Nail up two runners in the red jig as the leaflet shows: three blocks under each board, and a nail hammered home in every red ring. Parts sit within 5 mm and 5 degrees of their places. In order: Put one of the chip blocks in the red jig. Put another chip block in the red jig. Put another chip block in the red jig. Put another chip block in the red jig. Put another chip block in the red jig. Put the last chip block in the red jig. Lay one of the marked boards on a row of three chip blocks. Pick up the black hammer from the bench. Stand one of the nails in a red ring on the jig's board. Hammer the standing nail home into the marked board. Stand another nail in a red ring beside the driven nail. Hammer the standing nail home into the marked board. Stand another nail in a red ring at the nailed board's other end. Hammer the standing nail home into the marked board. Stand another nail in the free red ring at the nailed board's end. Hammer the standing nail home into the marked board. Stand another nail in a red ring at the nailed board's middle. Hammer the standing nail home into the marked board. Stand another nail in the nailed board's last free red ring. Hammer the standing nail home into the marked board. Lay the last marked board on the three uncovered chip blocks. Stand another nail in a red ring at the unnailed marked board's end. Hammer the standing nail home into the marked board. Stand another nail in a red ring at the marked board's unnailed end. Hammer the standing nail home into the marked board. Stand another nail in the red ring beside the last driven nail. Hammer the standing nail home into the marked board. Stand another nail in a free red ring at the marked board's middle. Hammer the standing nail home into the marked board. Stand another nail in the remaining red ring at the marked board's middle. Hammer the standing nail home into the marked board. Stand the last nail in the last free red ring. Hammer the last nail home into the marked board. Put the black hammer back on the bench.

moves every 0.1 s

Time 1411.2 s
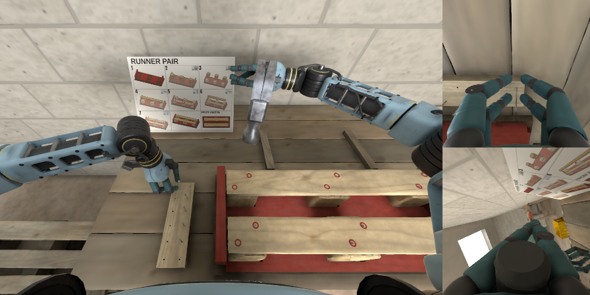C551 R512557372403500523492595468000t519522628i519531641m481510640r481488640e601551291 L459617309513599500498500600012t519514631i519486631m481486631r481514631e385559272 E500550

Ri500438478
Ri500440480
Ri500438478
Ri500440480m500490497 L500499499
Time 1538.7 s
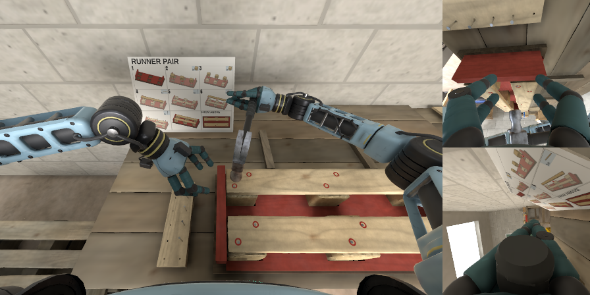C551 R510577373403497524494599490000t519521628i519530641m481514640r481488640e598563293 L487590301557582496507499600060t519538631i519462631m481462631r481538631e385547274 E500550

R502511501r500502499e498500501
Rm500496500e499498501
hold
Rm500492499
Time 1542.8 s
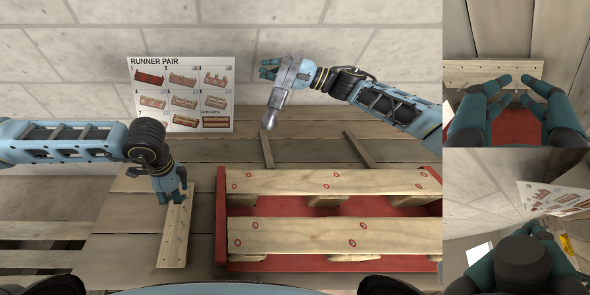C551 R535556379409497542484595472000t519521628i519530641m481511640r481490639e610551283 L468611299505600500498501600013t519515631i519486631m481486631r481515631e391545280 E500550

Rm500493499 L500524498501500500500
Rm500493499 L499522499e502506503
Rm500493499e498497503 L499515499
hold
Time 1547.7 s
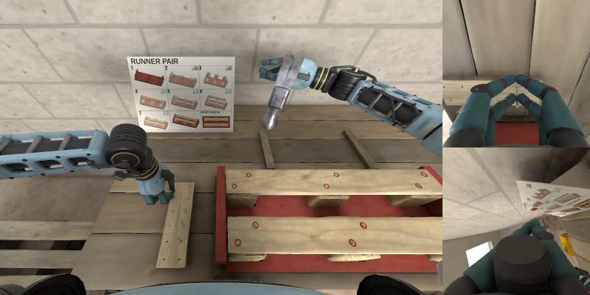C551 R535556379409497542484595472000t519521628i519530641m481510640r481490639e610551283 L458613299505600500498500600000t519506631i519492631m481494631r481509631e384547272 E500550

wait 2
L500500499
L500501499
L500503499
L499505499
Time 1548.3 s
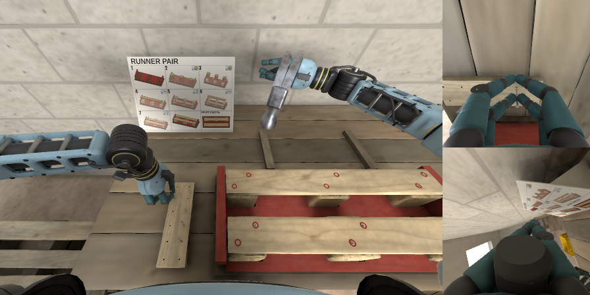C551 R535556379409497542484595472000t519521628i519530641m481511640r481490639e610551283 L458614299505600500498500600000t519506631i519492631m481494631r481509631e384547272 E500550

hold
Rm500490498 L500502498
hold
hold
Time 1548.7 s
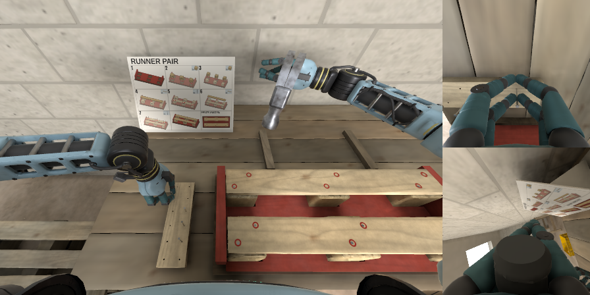C551 R535556379409497542484595472000t519521628i519530641m481512640r481490639e610551283 L458615299505600500498500600000t519506631i519492631m481494631r481509631e384547272 E500550

hold
hold
Rm500487497
hold
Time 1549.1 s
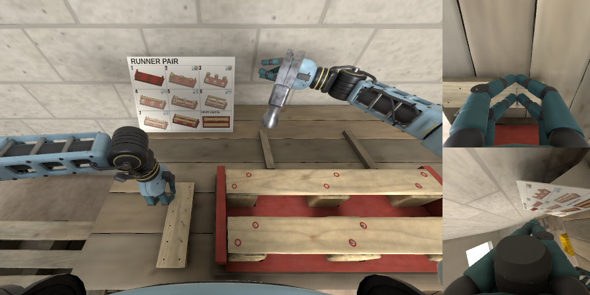C551 R535556379409497542484595472000t519521628i519530641m481513640r481490639e610551283 L458615299505600500498500600000t519506631i519492631m481494631r481509631e384547272 E500550

hold
hold
Rm500488497 L499501499
L499503499
L499507499
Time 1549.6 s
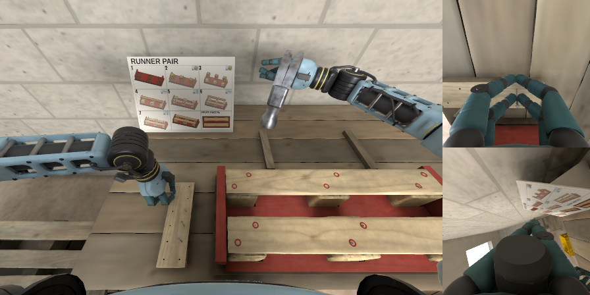C551 R535556379409497542484595472000t519521628i519530641m481510640r481490639e610551283 L458615299505600500498500600000t519506631i519492631m481494631r481509631e384548272 E500550

L500510499
Rm500490497 Lt500501500i500500499m500500499r500499500
Lt500505500i500496500m500495500r500503500
Rm500491497 Lt500508500i500494500m500493500r500505500
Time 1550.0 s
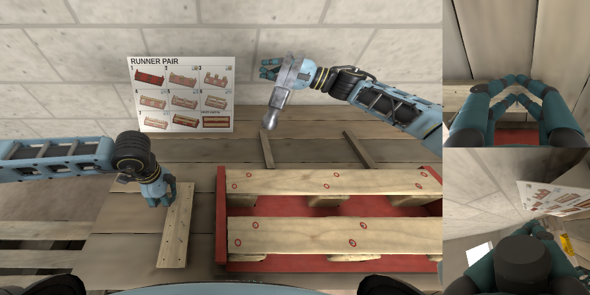C551 R535556379409497542484595472000t519521628i519530641m481508639r481490639e610551283 L458618299505600500498500600000t519508631i519491630m481492631r481510631e385549272 E500550

Rm500491497 L499500498t500507500m500493501
Rm500491497
Lm500498500
hold
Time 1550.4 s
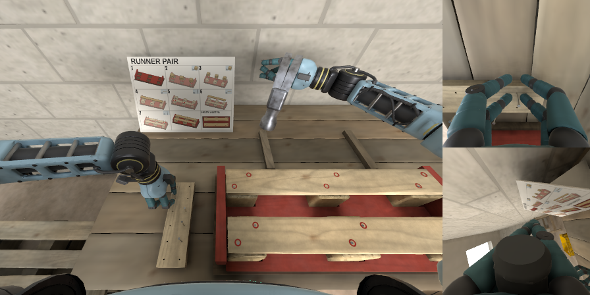C551 R535556379409497542484595472000t519521628i519530641m481505638r481490639e610551283 L458618299505600500498500600012t519514631i519486631m481486631r481514631e385549272 E500550

Rm500493499
Rm500494499
hold
Rm500493499
hold
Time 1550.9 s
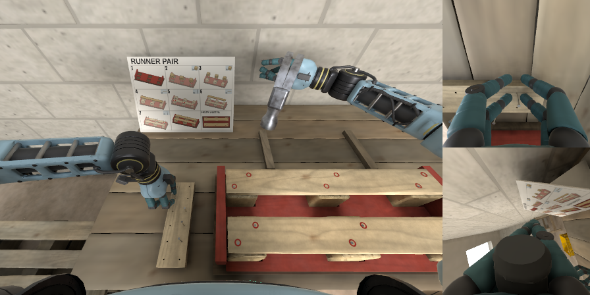C551 R535556379409497542484595472000t519521628i519530641m481509639r481490639e610551283 L458618299505600500498500600012t519514631i519486631m481486631r481514631e385549272 E500550

Rm500494499
Rm500493499
Rm500493499
hold
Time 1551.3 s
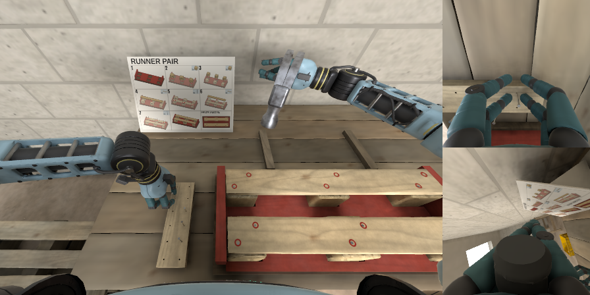C551 R535556379409497542484595472000t519521628i519530641m481515641r481490639e610551283 L458618299505600500498500600012t519514631i519486631m481486631r481514631e385549272 E500550

Rm500490498
Rm500489498
Rm500489498
Rm500488497 L500500499500500497500
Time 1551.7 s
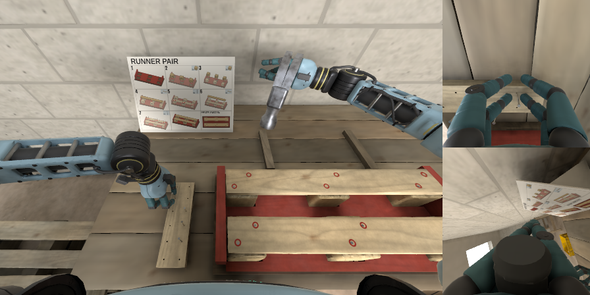C551 R535556379409497542484595472000t519521628i519530641m481514640r481490639e610551283 L458618299505600500498500600012t519514631i519486631m481486631r481514631e385549272 E500550

L499500500500500493500
L498501500500500487500
Rm500489497 L497502500500500482500
Rm500489497 L497503499500499478500
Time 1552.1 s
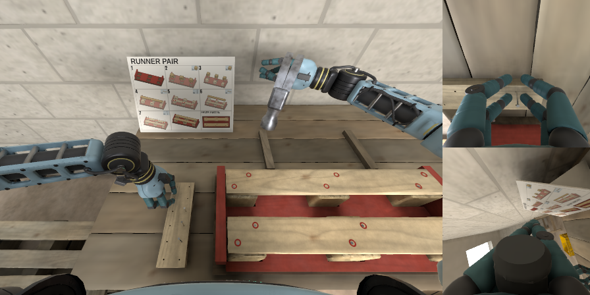C551 R535556379409497542484595472000t519521628i519530641m481509639r481490639e610551283 L458618299515599500499500600012t519514631i519486631m481486631r481514631e380550265 E500550

Rm500490498 L497504499500499477500
Rm500491498 L497505499500500478500
L497506500500500481500
L498505500500500487500
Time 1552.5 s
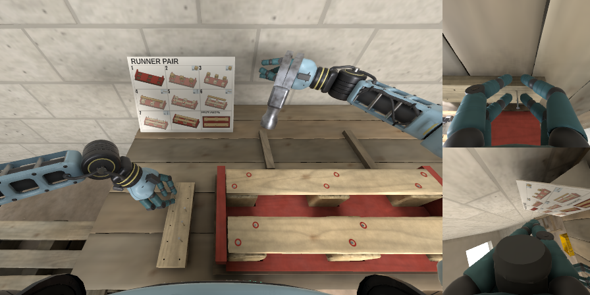C551 R536556379409497542484595472000t519521628i519530641m481510640r481490639e610551283 L458620299543590500498501600012t519514631i519486631m481486631r481514631e376553253 E500550

hold
Rm500490498 L499500499501500498500
Rm500491498
hold
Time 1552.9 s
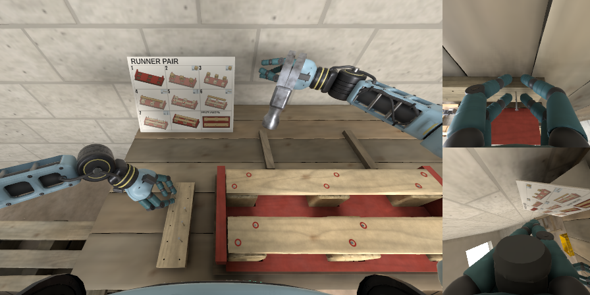C551 R535556379409497542484595472000t519521628i519530641m481511640r481490639e610551283 L457621300548588501498500600012t519514631i519486631m481486631r481514631e375553250 E500550

hold
hold
Rm500487497
hold
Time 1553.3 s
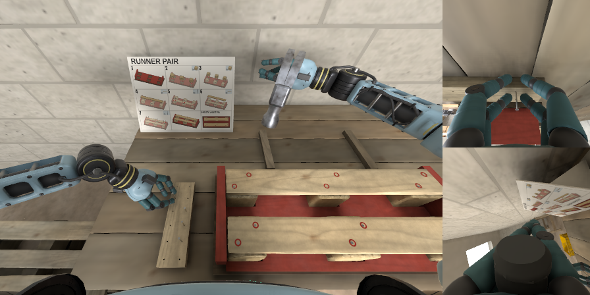C551 R535556379409497542484595472000t519521628i519530641m481513640r481490639e610551283 L457621300548588501498500600012t519514631i519486631m481486631r481514631e375553250 E500550

Rm500487496
hold
L501500499
Rm500489497 L503501499
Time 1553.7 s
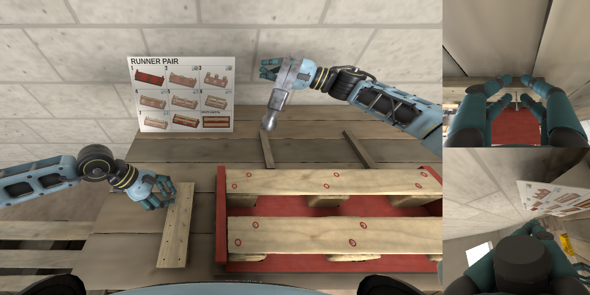C551 R535556379409497542484595472000t519521628i519530641m481507638r481490639e610551283 L458621300548588501498500600012t519514631i519486631m481486631r481514631e375553250 E500550

Rm500490497 L503502499
hold
hold
Rm500492498
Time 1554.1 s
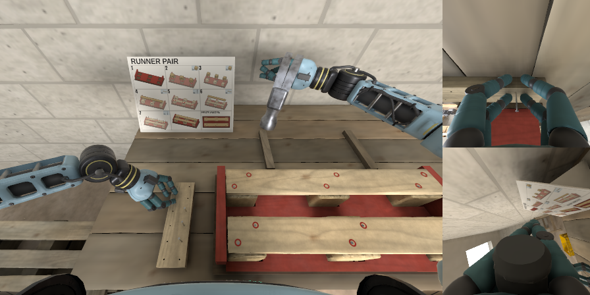C551 R535556379409497542484595472000t519521628i519530641m481505638r481490639e610551283 L458621300548588501498500600012t519514631i519486631m481486631r481514631e375554251 E500550

hold
Rm500493499
hold
Rm500493498
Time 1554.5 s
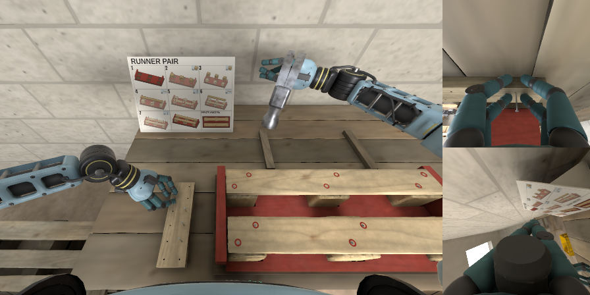C551 R535556379409497542484595472000t519521628i519530641m481509639r481490639e610551283 L458621300548588501498500600012t519514631i519486631m481486631r481514631e375554251 E500550

Rm500494499
hold
hold
Rm500492498 L499499498
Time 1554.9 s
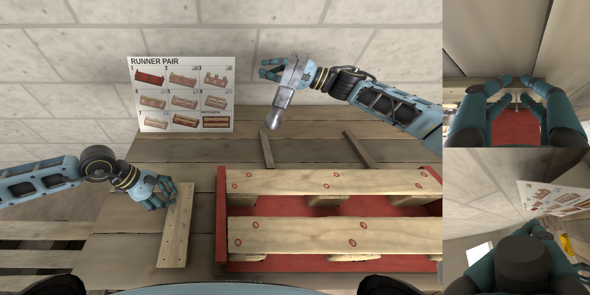C551 R536556379409497542484595472000t519521628i519530641m481514640r481490639e610551283 L458621300548588501498500600012t519514631i519486631m481486631r481514631e375554251 E500550

Rm500492499
hold
hold
Rm500490498 Lt500495500i500504500m500505500r500494500
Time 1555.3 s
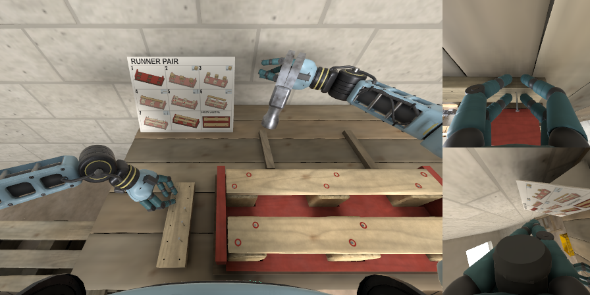C551 R535556379409497542484595472000t519521628i519530641m481516641r481490639e610551283 L458621300548588501498500600012t519514631i519486631m481486631r481514631e375554251 E500550

Rm500489498
Lt500495500i500504500m500505500
Rm500488497 Lt500495500i500504500m500505500r500494500
Lt500495500i500504500m500505500r500495500
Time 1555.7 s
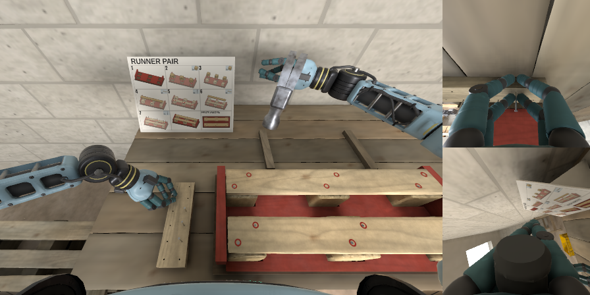C551 R536556379409497542484595472000t519521628i519530641m481512640r481490639e610551283 L458621300548588501498500600000t519507631i519491631m481491631r481508632e375554251 E500550

Rm500488497 Lt500496500i500504500m500505500
Rm500488497 Li500504500m500500499r500500499
Rm500487496 Lt500498499i500502499m500504498r500495498
hold
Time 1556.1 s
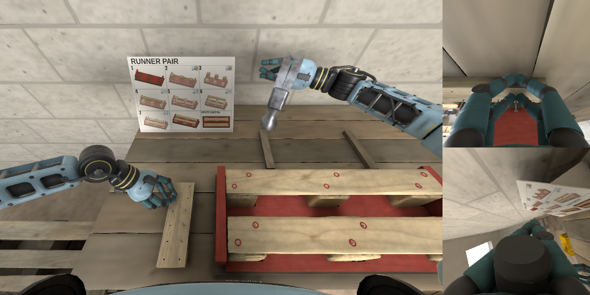C551 R535556379409497542484595472000t519521628i519530641m481507639r481490639e610551283 L458621300548588501498500600000t519506631i519492631m481492631r481507632e375554251 E500550

Rm500488496
Rm500490497 Lt500499499
hold
Rm500492498
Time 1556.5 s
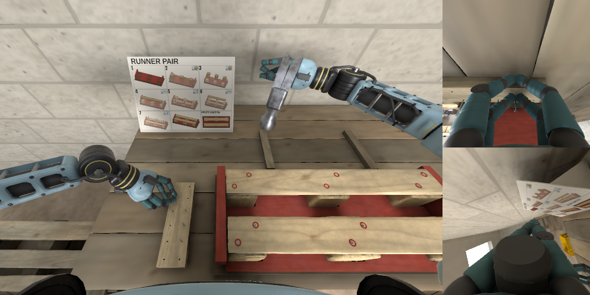C551 R535556379409497542484595472000t519521628i519530641m481505638r481489639e610551283 L458621300548588501498500600000t519506631i519492631m481492631r481507632e375554251 E500550

hold
Rm500492498 L500499499
hold
Rm500493498
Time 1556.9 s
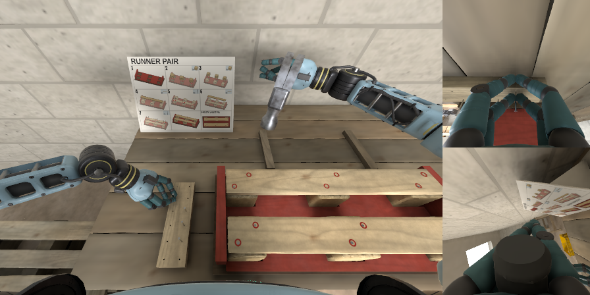C551 R535556379409497542484595472000t519521628i519530641m481506638r481489639e610551283 L458621300548588501498500600000t519506631i519492631m481492631r481507632e375554251 E500550

hold
Rm500493499
hold
Rm500493499
Rm500493499 L500498499
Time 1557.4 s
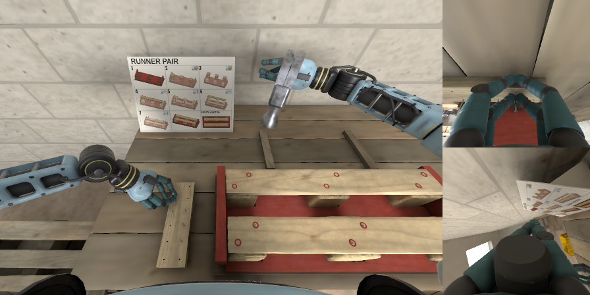C551 R535556379409497542484595472000t519521628i519530641m481512640r481489639e610551283 L458621300548588501498500600000t519506631i519492631m481492631r481507632e375554251 E500550

Rm500493499 L500495499
L500490499
Rm500490498 L500484499
L501478499
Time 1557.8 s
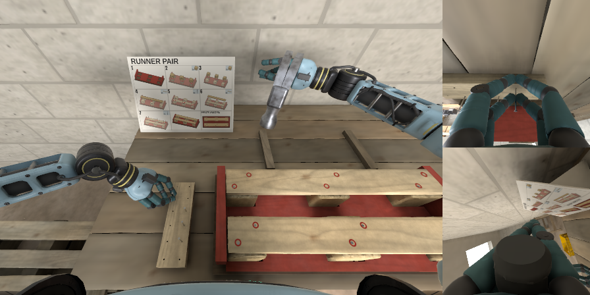C551 R535556379409497542484595472000t519521628i519530641m481516641r481489639e610551283 L458618300548588501498500600000t519506631i519492631m481492631r481507632e375553250 E500550

Rm500488498 L501472499
Rm500487497 L502462499
Rm500487497 L504451499
Rm500486497 L506444499
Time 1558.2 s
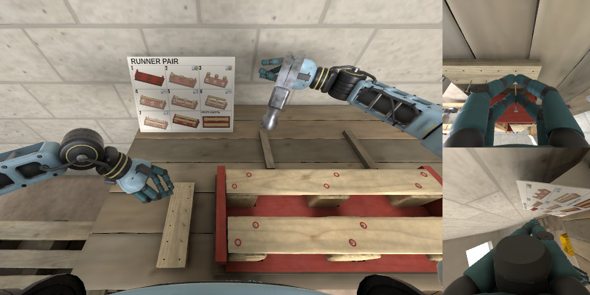C551 R535556379409497542484595472000t519521628i519530641m481512640r481489639e610551283 L459608300548588501498500600000t519506631i519492631m481492631r481507632e375551249 E500550

Rm500488497 L509442500
L518452505e507484523
L530466512e513481538
Re499497502 L543482515
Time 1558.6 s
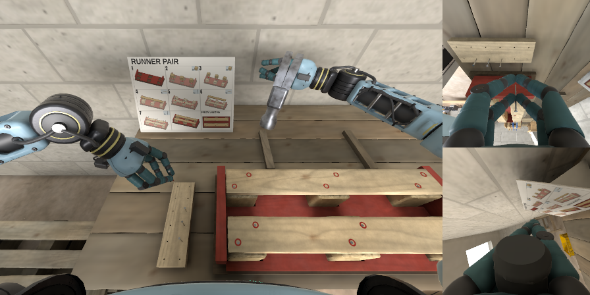C551 R535556379409497542484595472000t519521628i519530641m481509639r481489639e610551284 L464589302548588501498500600000t519506631i519492631m481492631r481507632e377546256 E500550

Re499497501 L552492513
L558497507
L560499503
L561499503502499499500
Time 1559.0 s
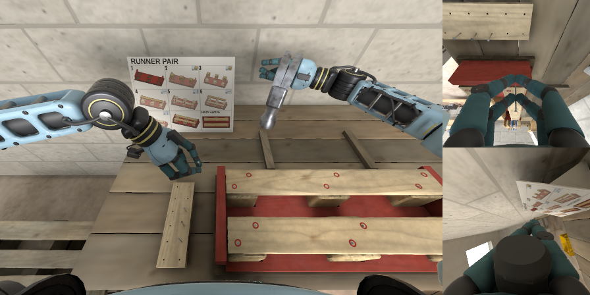C551 R535556379409497542484595472000t519521628i519530641m481509639r481489639e610551283 L483587306547588500499501600000t519506631i519492631m481492631r481507632e387540274 E500550

Rm500491498 L562500504503499500500
L560501505
L556503505502500500500
L546508503
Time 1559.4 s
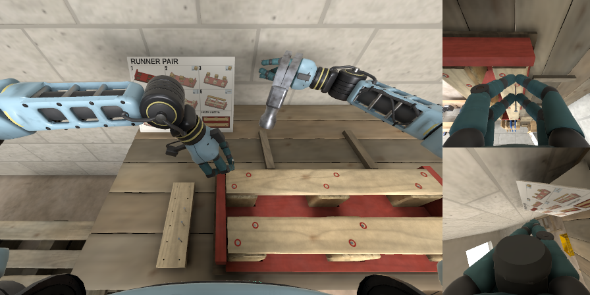C551 R535556379409497542484595472000t519521628i519530641m481512640r481489639e610551283 L504587308546589502498499600000t519506631i519492631m481492631r481507632e404536290 E500550

L535514501e533499518
Re499498503 L521514499
Re498498502
Re498497502 L502502498501500499500
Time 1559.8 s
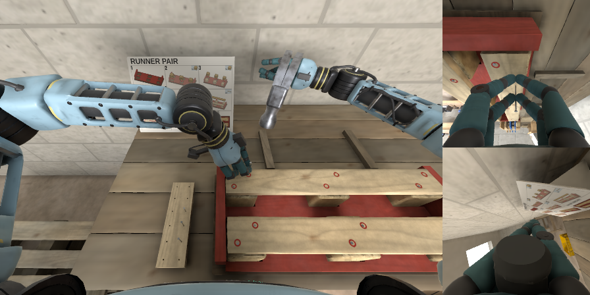C551 R535556379409497542484595472000t519521628i519530641m481512640r481489639e610551283 L514591309546589502498498600000t519506631i519492631m481492631r481507632e413535295 E500550

Rm500487497e498497502
Re498496502
Re499497503 L499500499
Re498497502
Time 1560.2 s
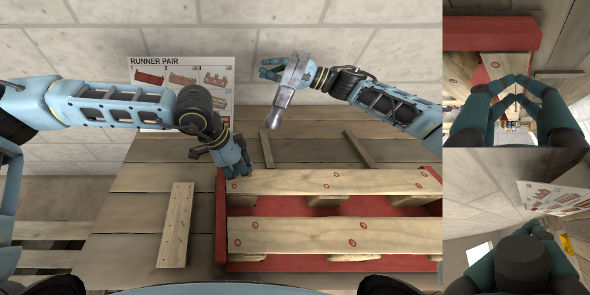C551 R535555379409497542484595472000t519521628i519530641m481510640r481489639e610551283 L514592309547588503498498600000t519506631i519492631m481492631r481507632e413535295 E500550

Rm500490497e498497502
Re498497502
Rm500489497e498496502
Re499497503
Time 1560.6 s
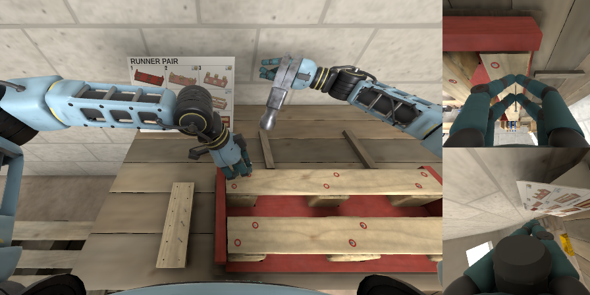C551 R535556379409497542484595472000t519521628i519530641m481508639r481489639e610551283 L514592309547588503498498600000t519506631i519492631m481492631r481507632e413536295 E500550

Rm500491498e498497502 L498499499
Re498497502
Re498497502
Rm500491498e498497502
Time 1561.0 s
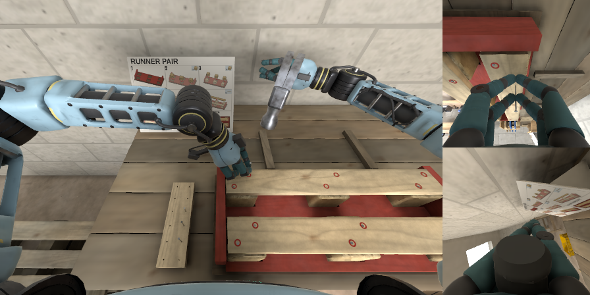C551 R535556379409497542484595472000t519521628i519530641m481510640r481489639e610551283 L513592309547588503498498600000t519506631i519492631m481492631r481507632e412536295 E500550

Re498497502
Re498496502
Re498496503
Re499497502
Re498497502
Re498497502
Re498497502
